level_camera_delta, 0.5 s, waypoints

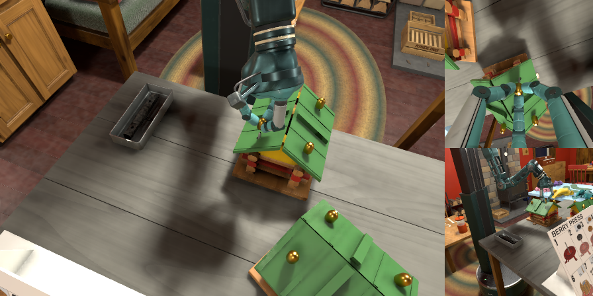R 86 410 348, 0 100 -1, -31 1 95, 10, tips 0 -14 151, 12 7 151, -11 6 151. Base. Camera 590, 2 82 57, 100 -2 0

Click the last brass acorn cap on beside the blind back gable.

R500508501502500500513t500527482i468479473m531481474 B500500500
